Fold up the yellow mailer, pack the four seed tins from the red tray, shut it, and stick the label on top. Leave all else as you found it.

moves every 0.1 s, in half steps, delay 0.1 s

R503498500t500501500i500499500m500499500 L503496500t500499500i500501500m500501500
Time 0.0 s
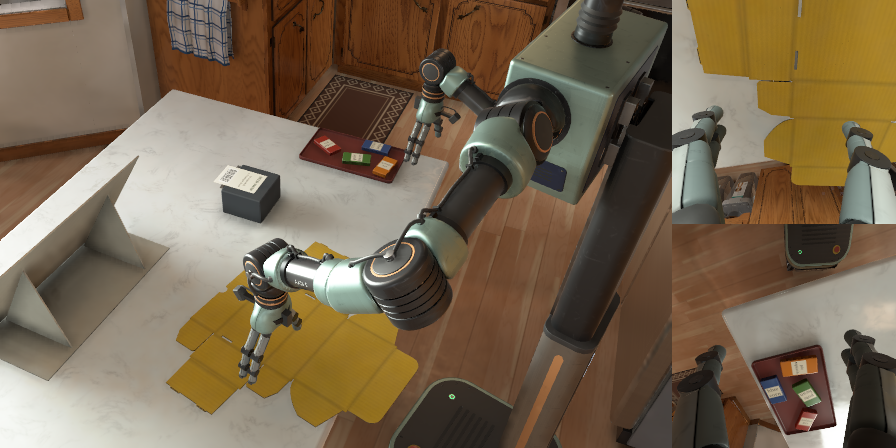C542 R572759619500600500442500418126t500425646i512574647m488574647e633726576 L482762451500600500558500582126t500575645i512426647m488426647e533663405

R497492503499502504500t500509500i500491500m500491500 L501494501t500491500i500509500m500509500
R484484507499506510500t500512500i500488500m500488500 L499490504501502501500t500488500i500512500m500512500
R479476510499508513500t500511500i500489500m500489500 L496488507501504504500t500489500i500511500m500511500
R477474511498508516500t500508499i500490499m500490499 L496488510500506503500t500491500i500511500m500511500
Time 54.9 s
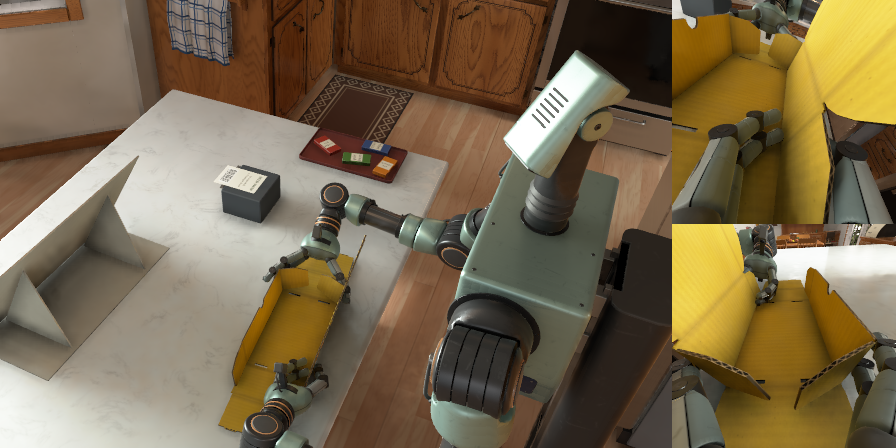C542 R497777501474537411404500528126t500409635i512591636m488576645e581749516 L499781454532534588594476475009t500518645i512489646m488493644e552756369

R501502499i500493503m500490504
R500502497t500507505i500495503m500491504 L506518494496500496500
R499502496t500507505i500496503m500491504
Rt500508505i500496503m500489504
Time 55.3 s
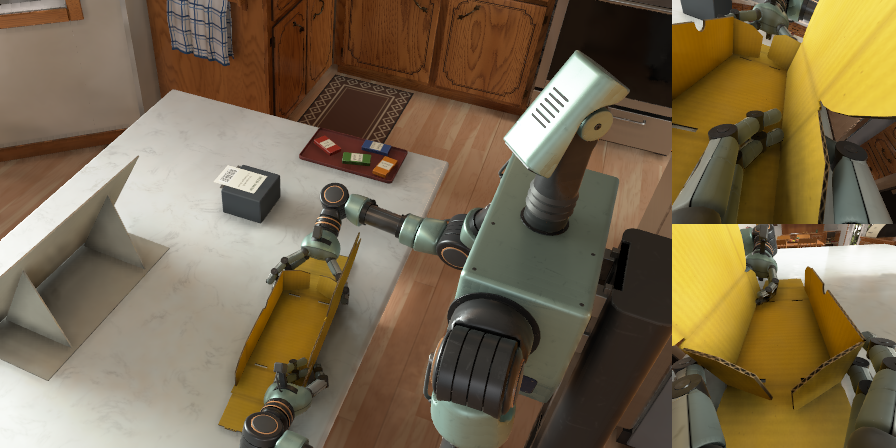C542 R497777502474537411404500528126t500413637i512583640m488571647e581749516 L499781454532535588594476475008t500517645i512489646m488493644e552756369

Rt500509505i500494503m500487505 L509518494t500499500
R500500494t500511505i500493503m500485504
Rt500511505i500493503m500483504
Rt500515507i500490504m500478503 Li500497500m500492502
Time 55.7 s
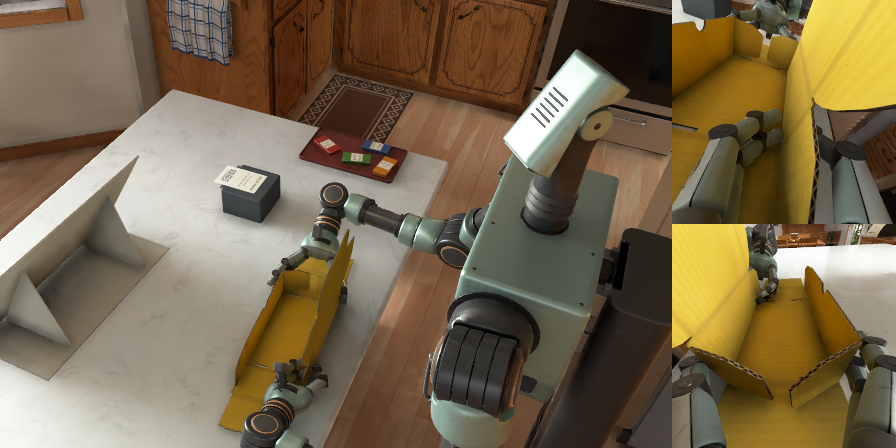C542 R497777502474537411404500528126t500417640i512576643m488569648e581749516 L499781454532535588594476476007t500516645i512489646m488493644e552756369

Rt500516507i500490504m500478502 Lm500491503
Rt500517508i500489505m500476502 Lm500489503
Rt500520508i500490504m500474502 Lm500488504
Rt500523508i500487505m500470502 Lm500487504
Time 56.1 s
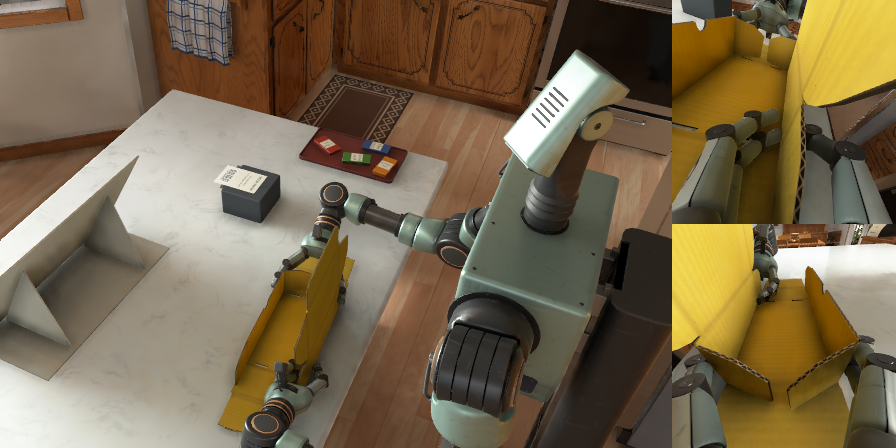C542 R497777502475537411404500527126t500419642i512569647m488567647e581749516 L499781454532535588594476476009t500516645i512487646m488492644e553756369

Rt500524508i500486505 Lm500486505
Rt500525508i500486504m500469502 Lm500485505
Rt500525508i500484504m500468502
Rt500526508i500483504 Lm500484506
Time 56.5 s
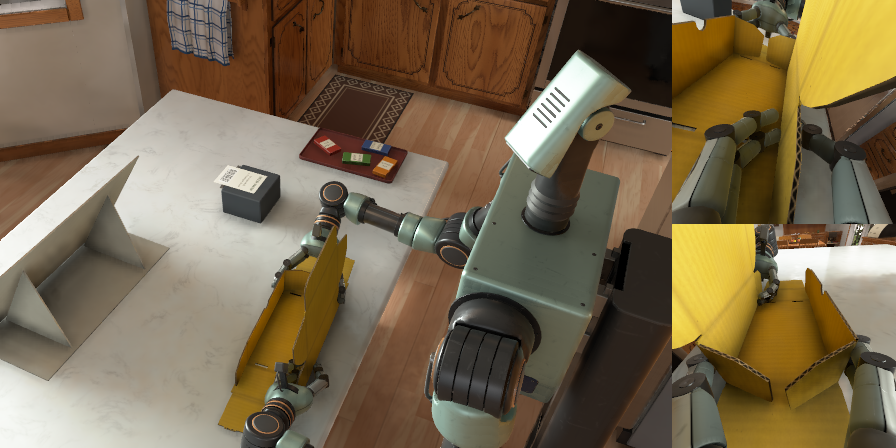C542 R497777502475537411404500527126t500420642i512568648m488566647e581748516 L500781454532535588594476475010t500516645i512486646m488491644e553756369

Ri500482504m500467501 L503496494499500496500t500503500i500496500m500478505
L503452492501498499500m500476506
L499412490508496503500t500503500m500478504
L497392486517494506500m500499499
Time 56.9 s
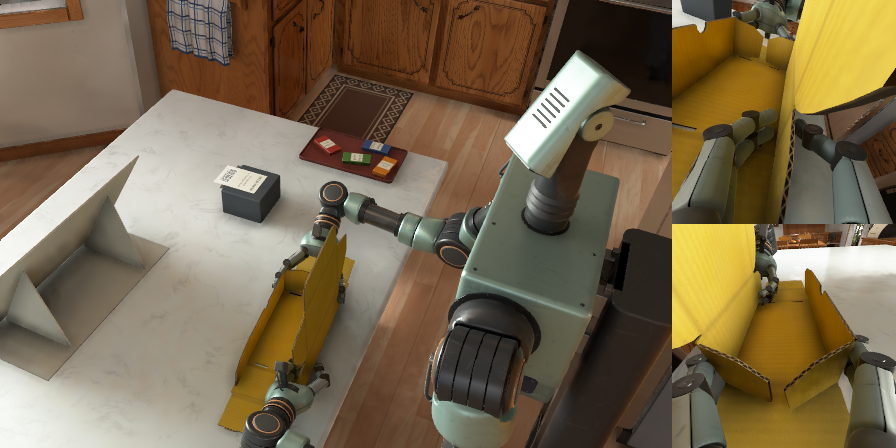C542 R497776502475537410404500527126t500419642i512565649m488565647e581749516 L500777453532535588594475476020t500518645i512484646m488476649e553756367

L499392487523492509500m500510497
L500390494524492510500m500513497
L501392504524492510500
Rt500528508i500482504m500467501 L504390513527492510500
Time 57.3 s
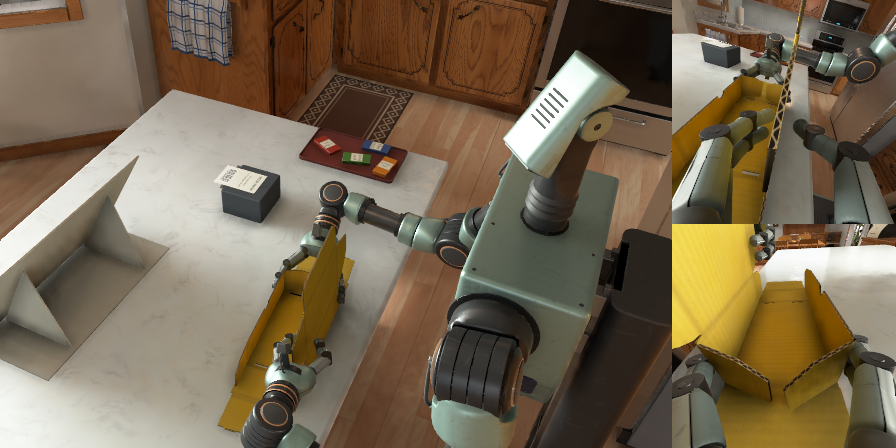C542 R497776502475537411404500527126t500420642i512565649m488565647e581749516 L499755451525525594596484478022t500519645i512482646m488477647e552754358

L504392516527490510500
L504392516525490511500
L504416513520494509500
L503460506
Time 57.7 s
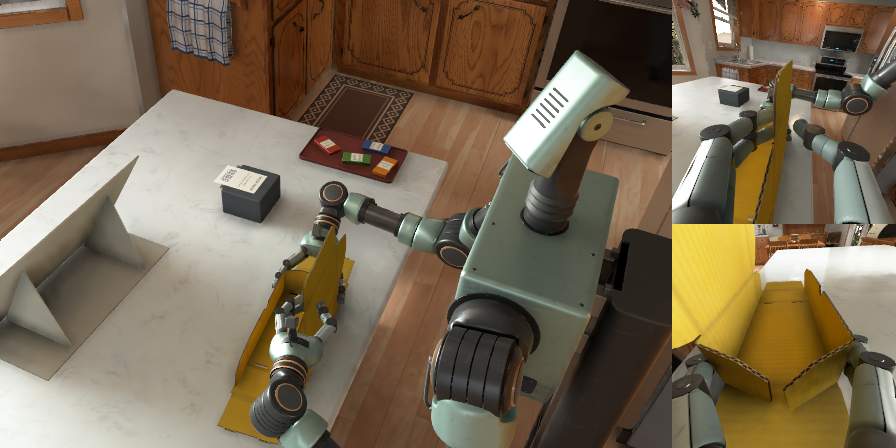C542 R496776502474537411404500527126t500420642i512565649m488565647e581749516 L499731454517509598598495483020t500519645i512482646m488481647e551753356

Ri500481504m500466501
L500500497
hold
hold
Ri500480504
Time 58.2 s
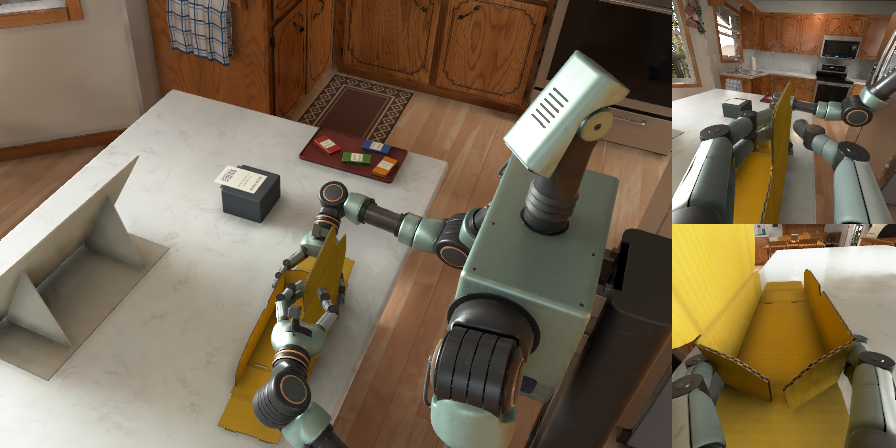C542 R496776502474537411404500528126t500420641i512565649m488565647e581749516 L499726455517505598599497484020t500519645i512482646m488481647e551754357

L503498494
hold
hold
L500500497501498501500
hold
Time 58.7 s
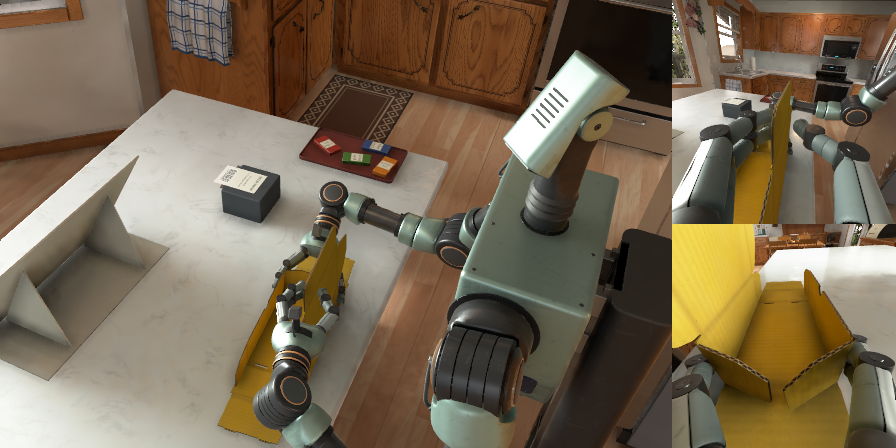C542 R496776502474537411404500528126t500420641i512564649m488565647e581749516 L500726455517505598599497484020t500519645i512482646m488481647e551753356

L501498499500500500500m500501500
L497498497500500497500t500496500i500504500m500505500
L487500496500500494500
L486500494499500493500t500496500i500504500m500505500
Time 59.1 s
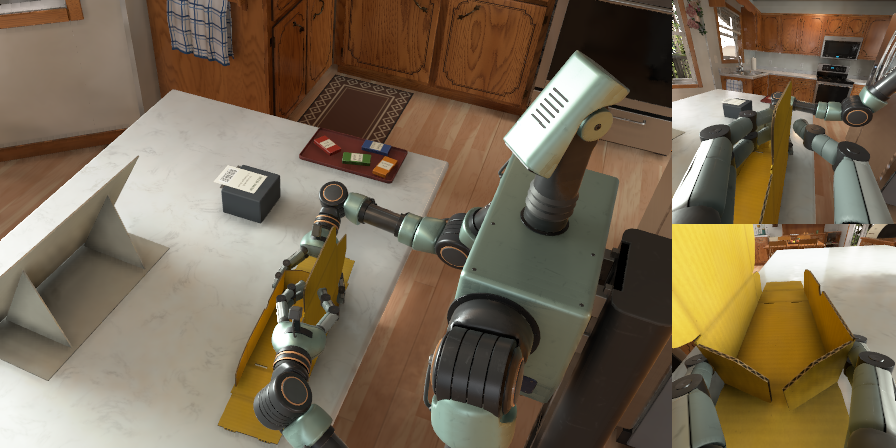C542 R496776502474537411404500528126t500420641i512564649m488564647e581749516 L499726455516505599599497484019t500518645i512482646m488482647e551753356

Lt500496500i500504500m500505500
Lt500496500i500504500m500505500
Lt500496500i500504500m500505500
Lt500496500i500504500m500505500
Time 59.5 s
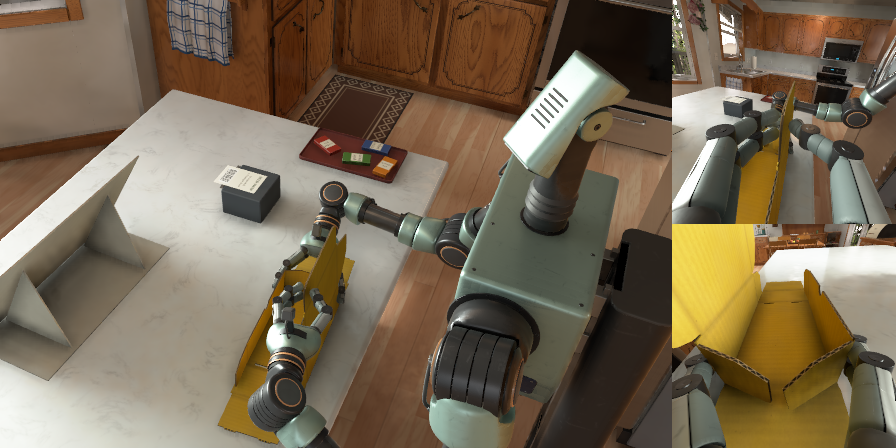C542 R496776502474537411404500528126t500420641i512564649m488564647e581749516 L498726454516505599599494484007t500513645i512488646m488489647e549753355

Lt500496500i500504500m500505500
Lt500496500i500504500m500505499
L500500500499500496500t500501500i500504500m500501499
L494500503496500476500t500499500i500502500m500502499
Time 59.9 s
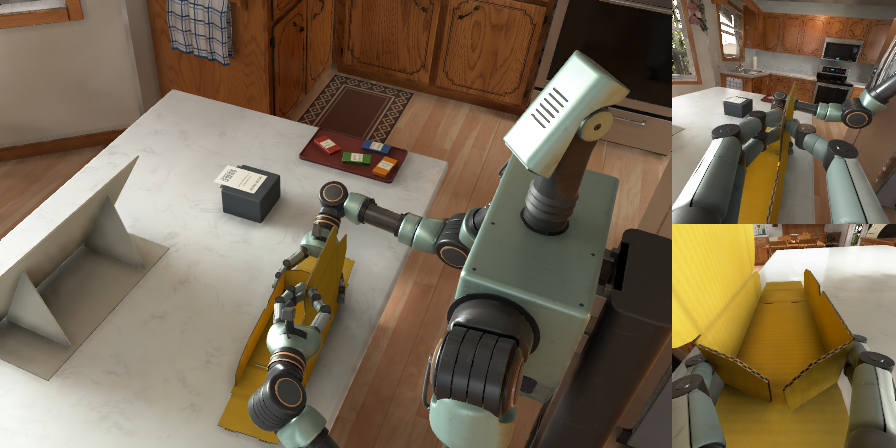C542 R496776502474537411404500528126t500420641i512564649m488564647e581749516 L498726454516505599599494484001t500510646i512491646m488492647e549753355

L489502506493498456500t500490495i500506497m500509496
L484502507492498446500t500480490i500513493m500516493
L484502507492496446500t500475486i500517491m500521490
L489502506492496446500i500515492m500522489
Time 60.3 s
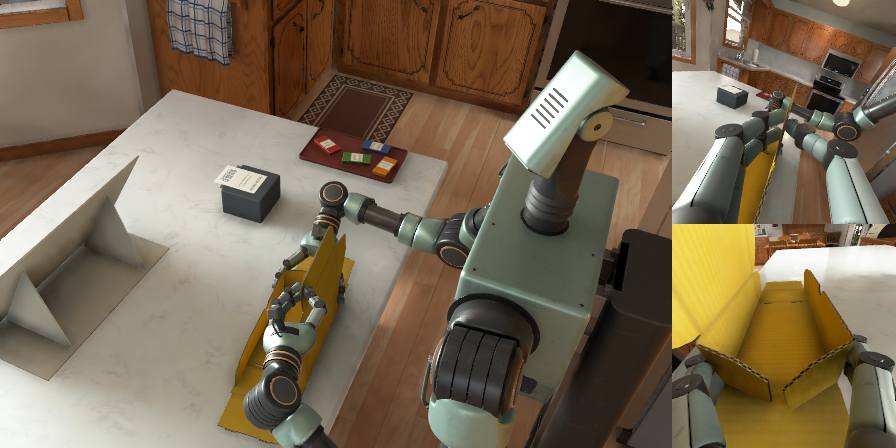C542 R496776502474537411404500528126t500419641i512564649m488564647e581749516 L495727455517505598592463486000t500508645i512495645m488491647e546754358

L500504503492498446500i500514493
L525508495493498453500i500513493m500523488
L551514486495498463500m500525488
L571526481
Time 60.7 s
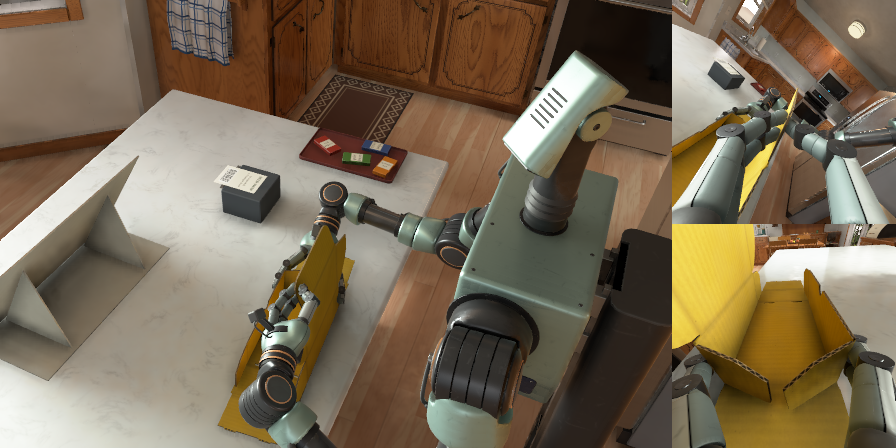C542 R496777502474537411404500528126t500419641i512564649m488564647e581749516 L495727456516505599576436490000t500508645i512497645m488490647e548754358

L578538476499500496500
L578550476499500504500
L574558478500500508500m500521489
L565566481503500511500
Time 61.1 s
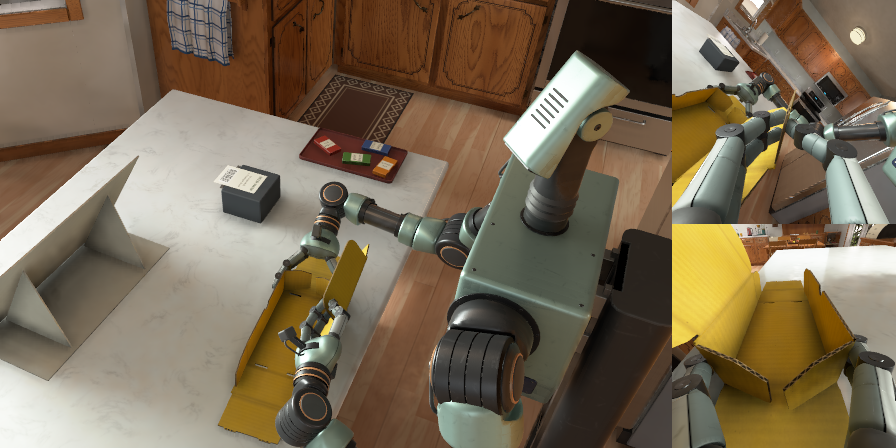C542 R496776502474537411404500528126t500419641i512564649m488564647e581749516 L510733451516505599571430492000t500508645i512496645m488493646e564751350

L558574482503502517500
L548580486503502523500
L537586489504502530500i500515492m500519491
L524592493504502530500
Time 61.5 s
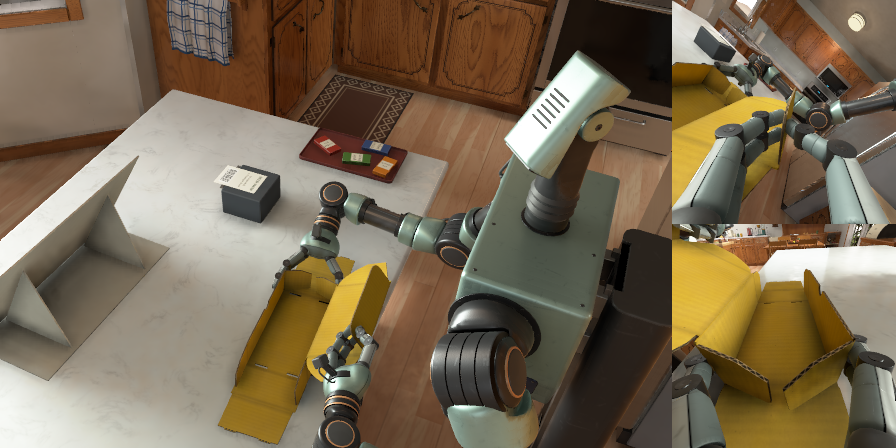C542 R496776502474537411404500528126t500419641i512564649m488564647e581748516 L523750447516505599580441489000t500508645i512495645m488494646e583745350

L513584496504500524500
L506554497501500516500
L500512500499500504500
L494468500497500491500
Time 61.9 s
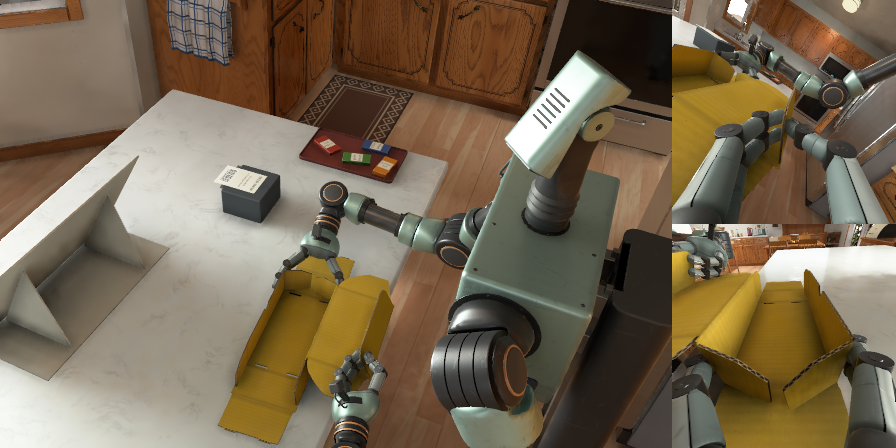C542 R496776502474537411404500528126t500420641i512564649m488564647e581748516 L526763446516504599587453488000t500508645i512494645m488494646e585746352

L492434500499500490500
L493424501501500510500
L497434500504500530500
L500460500504500524500
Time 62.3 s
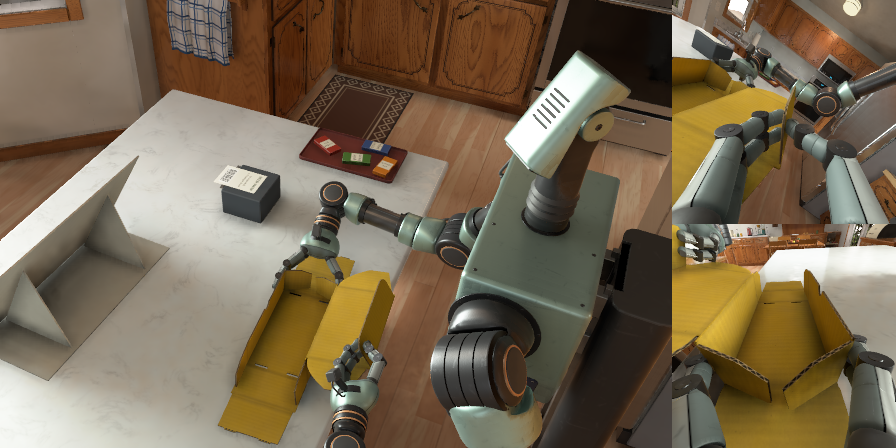C542 R496776502474537411404500528126t500420641i512564649m488564647e581748516 L525753447517505598586451488000t500508645i512494646m488494646e583745349

L501486501503500511500
L501498501
hold
Lt500484492i500513494m500516493
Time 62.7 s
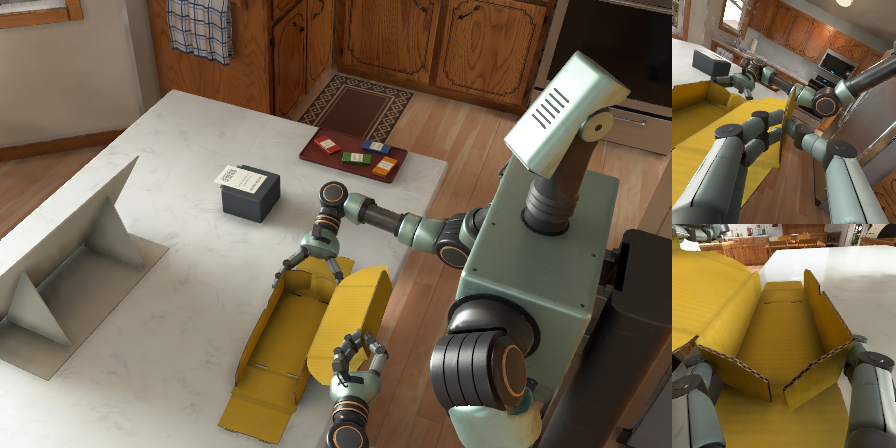C542 R496776502474537411404500528126t500419641i512564649m488564647e581749516 L525748447516505599591461487000t500508645i512494645m488494647e583745348

Lt500494498i500497501m500500501
Lt500533506i500464507m500466505
Lt500575495i500424497m500425496
Lt500589481i500413483m500412483
Li500435478m500433478
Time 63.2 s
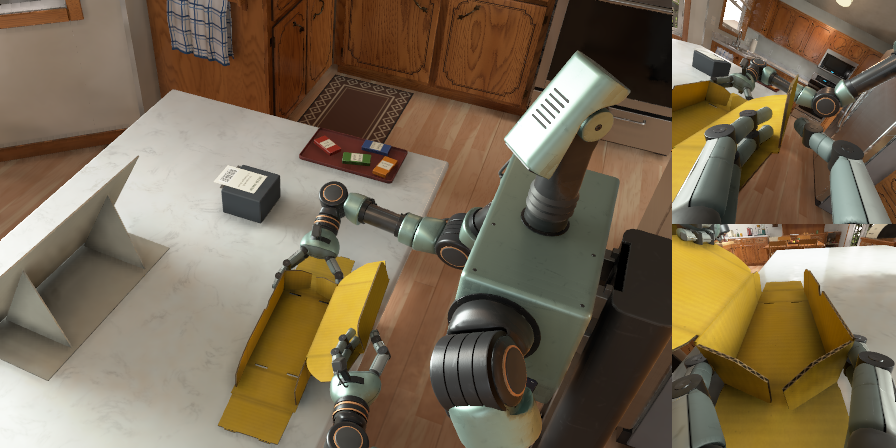C542 R496776502474537411404500528126t500419641i512564649m488564647e581749516 L525748447516505599591461487051t500535651i512465653m488467653e583745348

Lt500531482
Lt500512491i500485489m500484488
Lm500493494
Lm500497497
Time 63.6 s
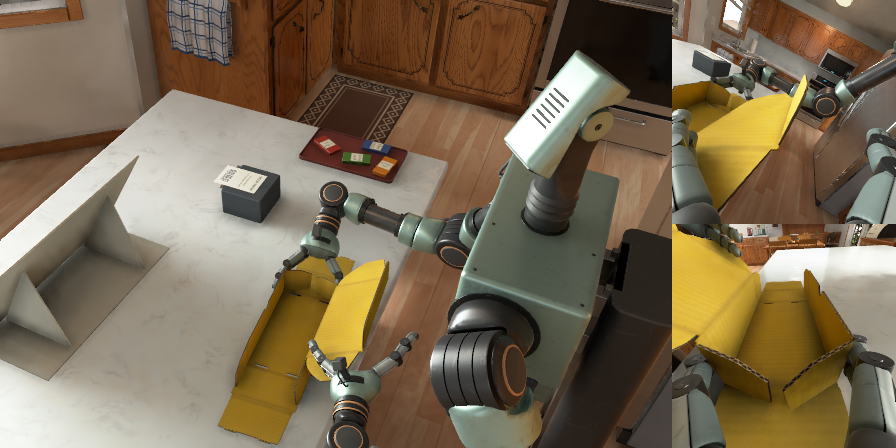C542 R496776502474537411404500528126t500419641i512564649m488564647e581749516 L525748447516505599591461487126t500597631i512401632m488401631e583745348

L500500497t500500499i500501501m500501501
Rt500524508i500486503m500471502 L493500476t500500499i500501501m500501501
Rt500522508i500490503m500474502 L486498446t500496503i500504503m500503503
Rt500521508i500492502m500477502 L479500425t500493505i500506504m500506504
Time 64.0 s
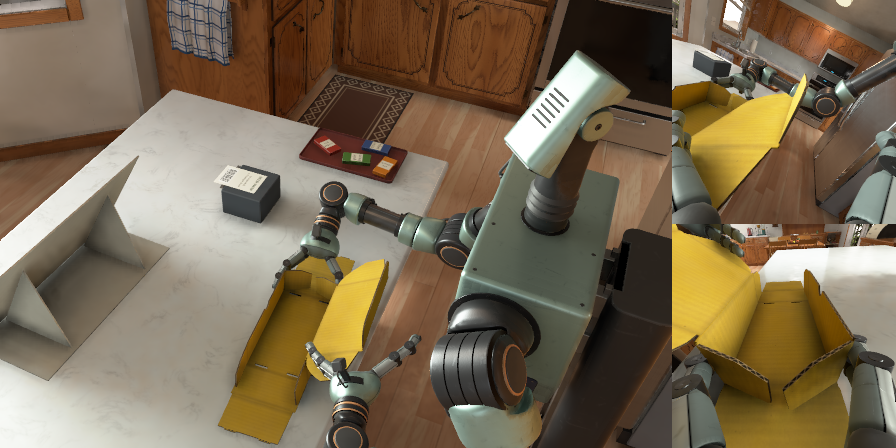C542 R496776502474537411404500528126t500419641i512564649m488564647e581749516 L524748445516505599591461487126t500601627i512399630m488398629e581744344

Rt500520508i500493502m500478502 L465502422503498506500t500490507i500508506m500508506
Rt500519508i500493502m500479502 L441506429506496517500t500499501i500501500m500500499
Ri500493502m500479502 L417516441504496530500t500501500i500500499m500498498
Rt500519507i500493502m500480502 L404532460501500541500t500498502i500502501m500500499
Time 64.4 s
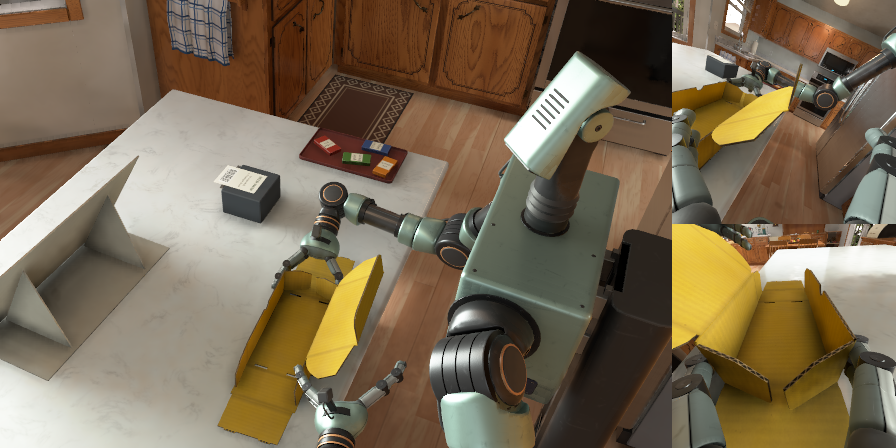C542 R496776502475537411404500527126t500419641i512566649m488565647e581749516 L516748430516505599593466487126t500593632i512405634m488405634e561727317

Rt500519507i500493502 L403546481497504545500t500502499i500499499m500501500
Rt500519507i500494502 L405560501491510542500
L415568519484514532500
L425572535479514521500
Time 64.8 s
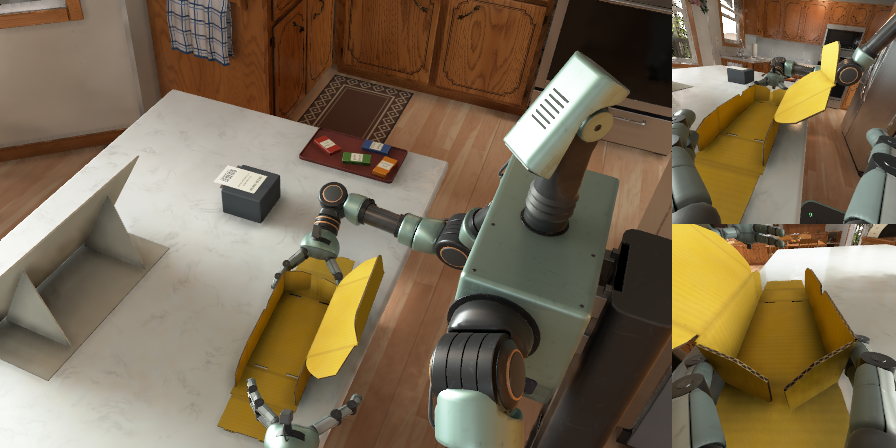C542 R497777502475537411404500527126t500419641i512567648m488566646e581749516 L494760425518513597598498482126t500596631i512404633m488404633e547739329

Rt500518507i500492502 L429576542476514513500
L430578546472514505500
L446562545476510501500
L479530541486504500500
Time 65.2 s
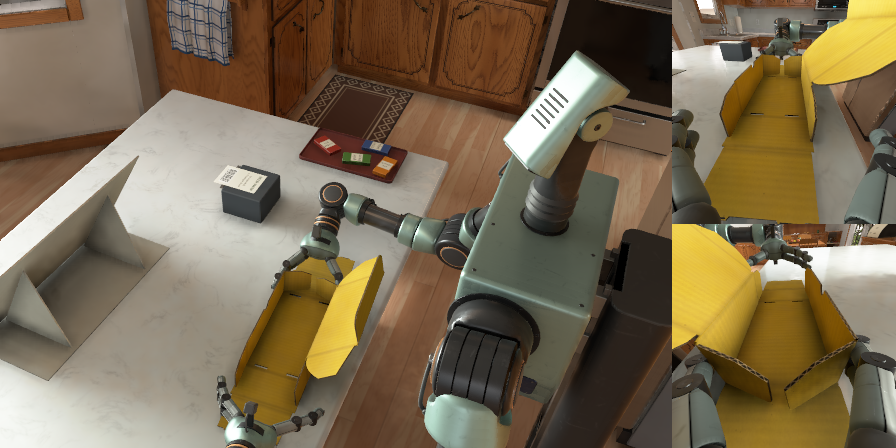C542 R497777502475537411404500527126t500419641i512567648m488566646e581749516 L480775433525529592596502473126t500597630i512404632m488404633e538749348

L504510535494502500500
L514500531
L511500523
hold
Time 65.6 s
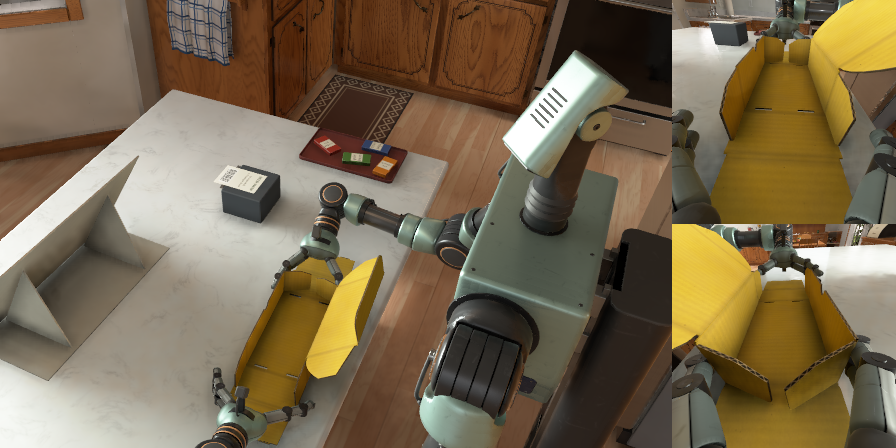C542 R497777502475537411404500527126t500419641i512567648m488566646e581749516 L478779441528534590595500470126t500597630i512404632m488404633e536752359

L501498501
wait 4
L503498500
hold
hold
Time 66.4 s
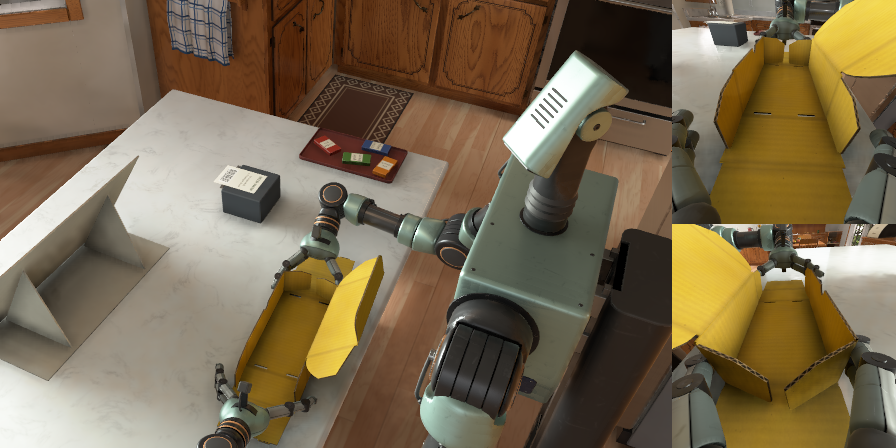C542 R497777502475537410404500527126t500419641i512567648m488566646e581749516 L479779443528534590595500470126t500597630i512404632m488404633e536752360

hold
Lt500491507i500508505m500508505
Lt500487510i500513508m500512508
Lt500487510i500512508m500512508
Lt500487509i500511508m500512508
Lt500487507i500511507m500512508
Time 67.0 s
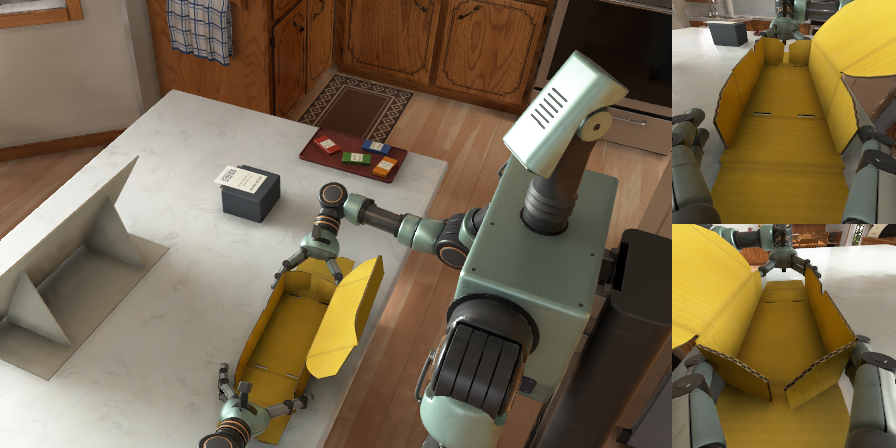C542 R497777502475537410404500527126t500419641i512567648m488566646e581749516 L479779443528534590595500470126t500587639i512414639m488413639e536752360

Lt500487505i500512506m500512506
Lt500489502i500513504m500513504
Lt500505497i500512502m500513501
Lt500510496i500512501m500513500
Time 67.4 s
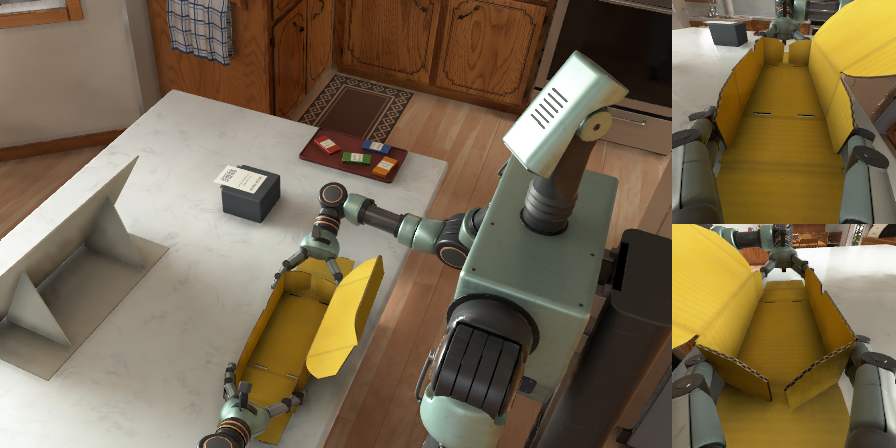C542 R497777502475537411404500527126t500419641i512567648m488566646e581749516 L479779443528534590595500470126t500572645i512426646m488427646e536752360

Li500512500m500511500
Li500512500m500498500
Lt500499500i500502500m500498500
Lt500482507i500505501m500507501
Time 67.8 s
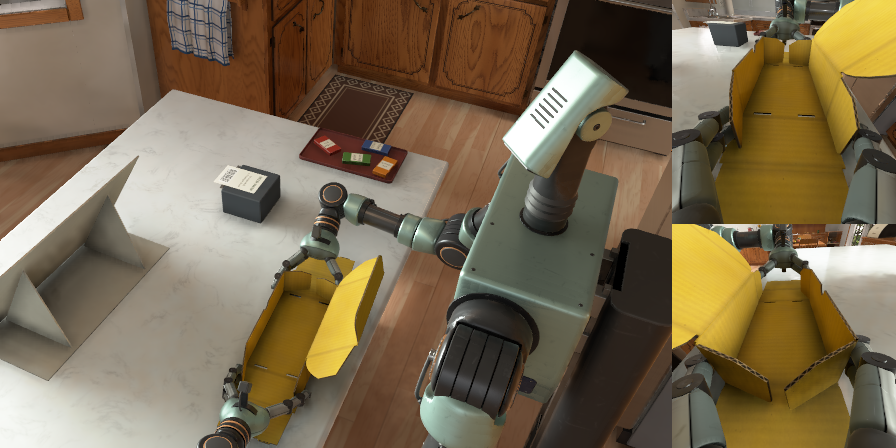C542 R497777502475537410404500527126t500419641i512567648m488566646e581749516 L479779443528534590595500470125t500582642i512440647m488439647e536752360

Lt500471509i500512502m500519502
Lt500464508i500521502m500525501
Lt500475505i500522502m500520501
Lt500480499i500523498m500519498
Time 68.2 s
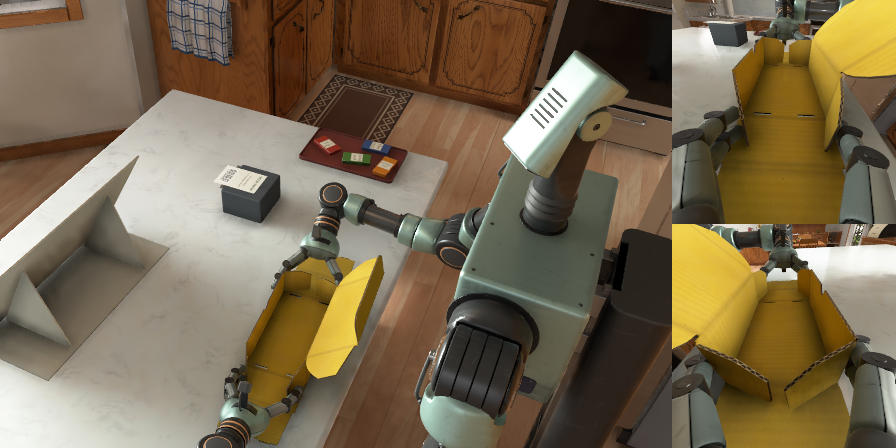C542 R497777502475537410404500527126t500419641i512567648m488566646e581749516 L479779443528534590595500470093t500559650i512448648m488450648e536752360

Lt500489496m500511498
L501496499t500492495i500514497m500508498
Lt500495496i500510498m500506499
L503496500t500497497i500508498
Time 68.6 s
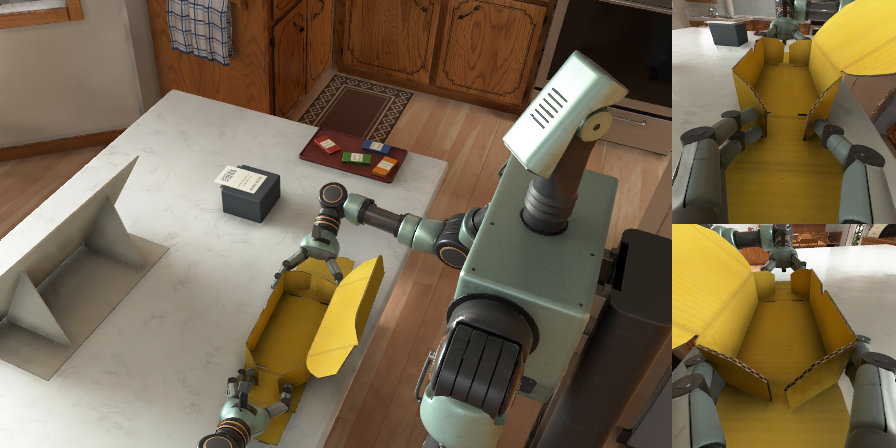C542 R497777502475537410404500527126t500419641i512567648m488566646e581749516 L479779443528534590596500470058t500542648i512465647m488468646e536752360

Lt500497498i500508499m500504500
L503496500t500496499i500508500m500504500
Lt500495500i500507500
Lt500495500i500508499m500503500
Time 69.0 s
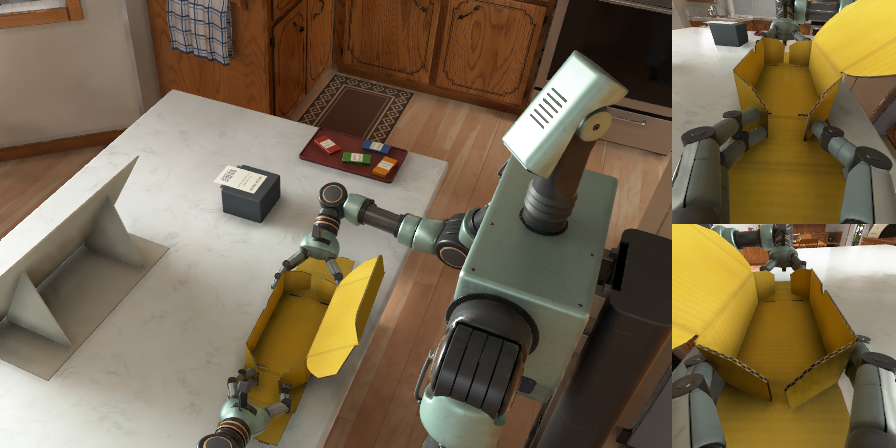C542 R497777502475537410404500527126t500419641i512567648m488566646e581749516 L479779442528534590596500471052t500539645i512466647m488473646e536752360

Lm500503500
hold
hold
hold
hold
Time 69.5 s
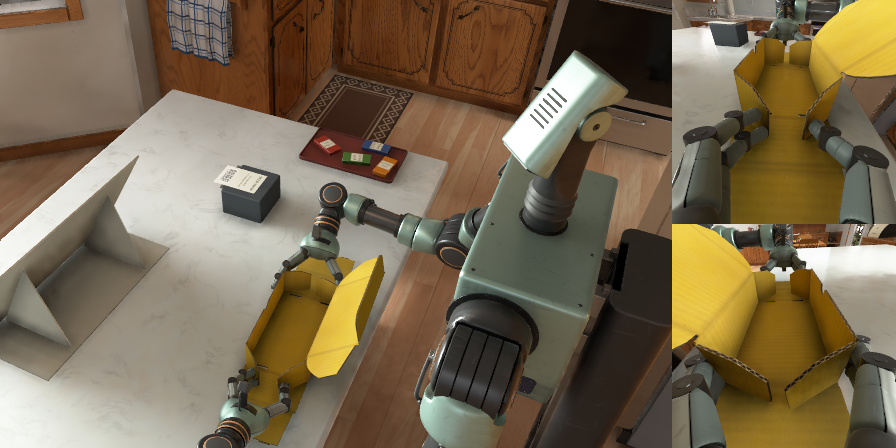C542 R497777502475537410404500527126t500419641i512567648m488566646e581749516 L479779442527534590596500471048t500537645i512468647m488474646e536752360

hold
L503498503
L504498504
hold
L504498504
L506498506
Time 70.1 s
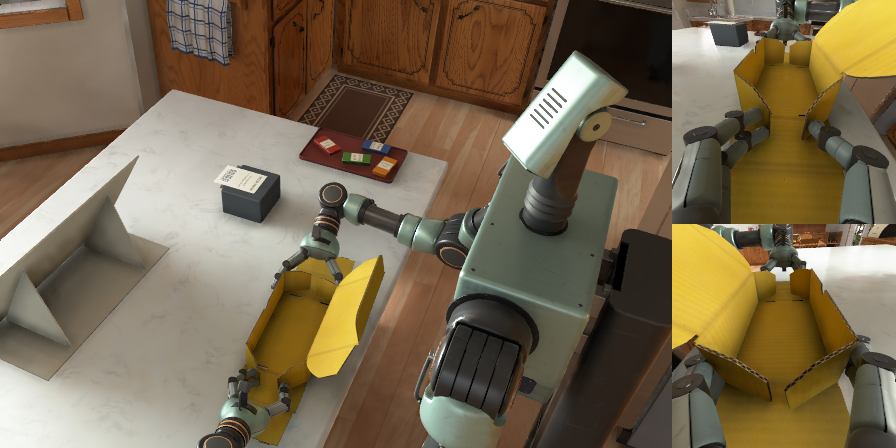C542 R497777502475537410404500527126t500419641i512567648m488566646e581749516 L479779443527534590596500471047t500536645i512468646m488475646e536752360

L506498509
L507498510
L506496511
L506496511t500499500
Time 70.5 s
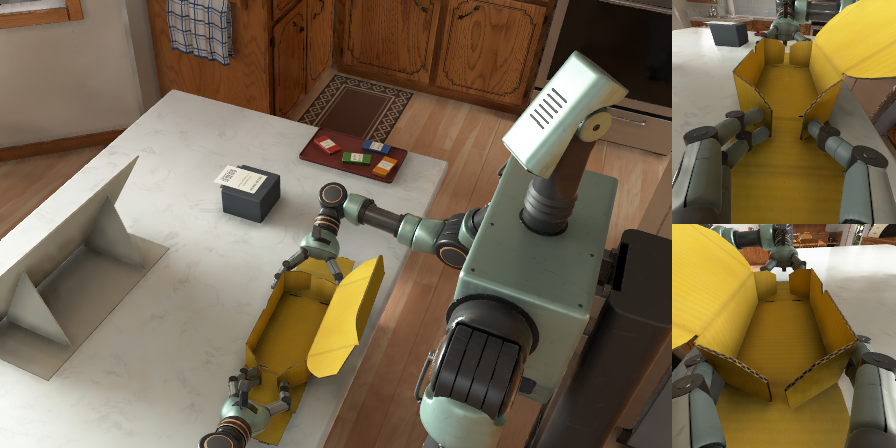C542 R497777502475537410404500527126t500418641i512567648m488566646e581749516 L479779443527534590596500471045t500535645i512470646m488476646e537753360

L504498510
L504498507
hold
hold
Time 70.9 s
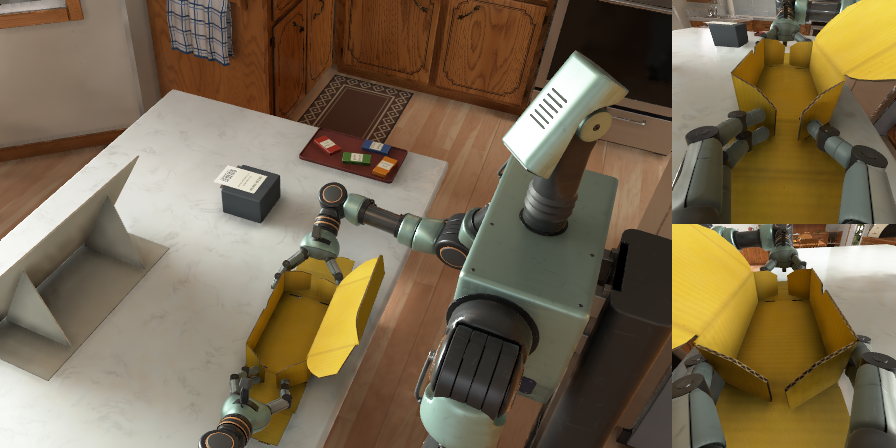C542 R497777502475537410404500527126t500418641i512567648m488566646e581749516 L479779444527534590596500471043t500534645i512472645m488476646e537753361

L508494517500496500500
L514492528500490500500
L515494533501488501500t500496500i500505501m500504500
L514496531501490501500i500506500m500504499
